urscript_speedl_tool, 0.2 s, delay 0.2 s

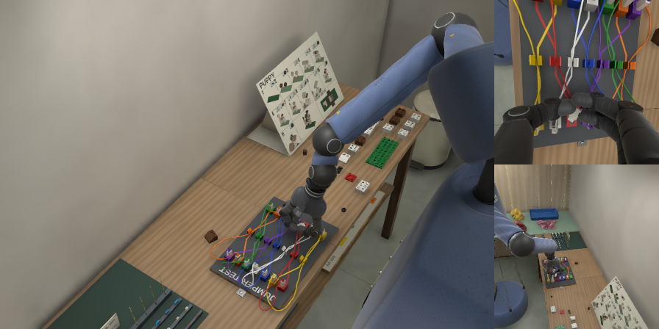R 144 1392 1155, -22 97 4, -78 -20 59, 0, tips 0 -12 160, 15 2 156, -15 14 161. Base. Camera 1445, -1 69 72, 100 1 0

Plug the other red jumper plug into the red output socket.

speedl(in_tool([-0.012, 0.026, -0.035, -0.58, 0.74, 0.73]), a=5)
rq_move(255)
set_thumb([0.000, 0.000, 0.000])
set_index([0.000, 0.000, 0.000])
set_middle([0.000, 0.000, 0.000])
set_base([0.000, 0.000, 0.00])
